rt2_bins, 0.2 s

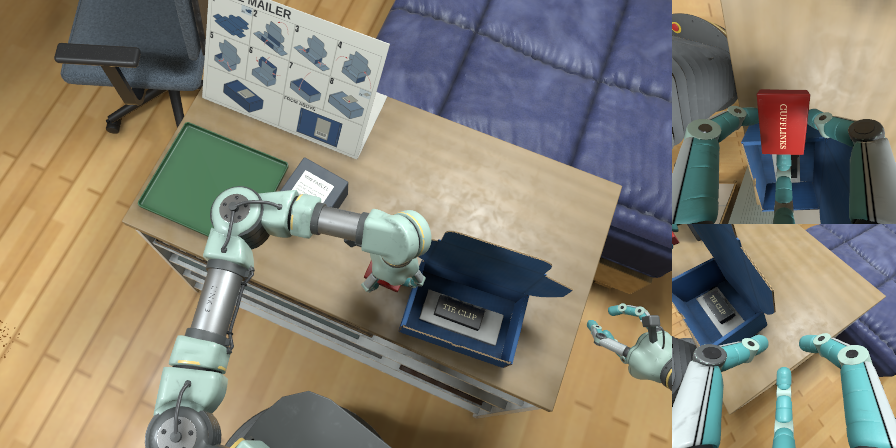R 653 -249 923, 28 67 -69, 67 -65 -36, 40, tips 0 -28 147, 24 14 147, -24 14 147. L 500 136 872, 0 1 -100, 72 69 0, 55, tips 0 34 146, 32 -18 146, -30 -18 146. Base. Camera 186 29 2052, 27 21 -94, 61 -79 0

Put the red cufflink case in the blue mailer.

0 128 128 128 128 128 128 184 128 128 128 128 128 128 128 128 128 139 92 121 128 128 133 184 128 128 128 128 128 128 128 128 128 128 128 128
